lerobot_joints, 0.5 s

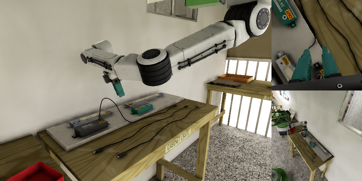R joints -62 65 76 76 -82 -103 -75, 804 136 183, -16 -31 -94, -89 46 0, 24. Torso joints 556. Base. Camera 245 740 416, 59 -77 -26, -79 -61 0
{"j1.pos": -62.0, "j2.pos": 65.2, "j3.pos": 75.5, "j4.pos": 76.0, "j5.pos": -82.0, "j6.pos": -102.8, "j7.pos": -75.1, "grip.pos": 26, "t1.pos": 556.0, "forward.pos": 0.0, "left.pos": 0.0, "turn_left.pos": 0.0}

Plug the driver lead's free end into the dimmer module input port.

{"j1.pos": -57.6, "j2.pos": 71.5, "j3.pos": 84.7, "j4.pos": 92.4, "j5.pos": -79.1, "j6.pos": -98.6, "j7.pos": -71.7, "grip.pos": 26, "t1.pos": 556.6, "forward.pos": 0.0, "left.pos": -0.1, "turn_left.pos": 0.0}
